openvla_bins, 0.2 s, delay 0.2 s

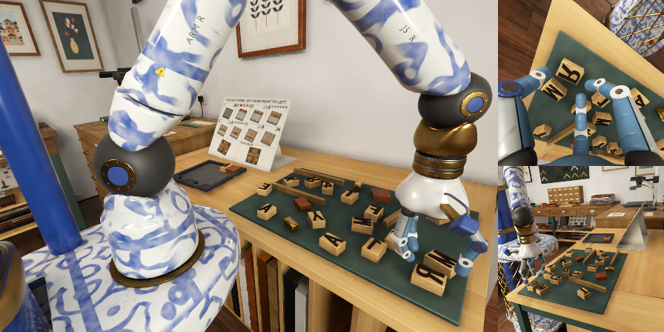R 289 146 409, 7 93 37, -72 -21 66, 44, tips 0 -59 147, 13 8 146, -14 8 147. Base. Camera 372, -7 -93 -36

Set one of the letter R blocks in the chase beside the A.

129 138 132 128 129 127 79 128 128 128 128 128 128 128 128 128 128 128 128
